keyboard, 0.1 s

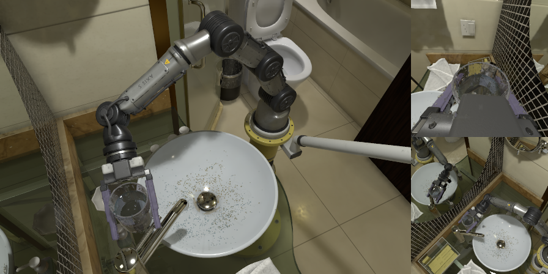R -138 578 222, 25 45 -86, -96 1 -27, 73. Camera 1670, 0 79 62, 100 0 0

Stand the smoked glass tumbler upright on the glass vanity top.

> x6
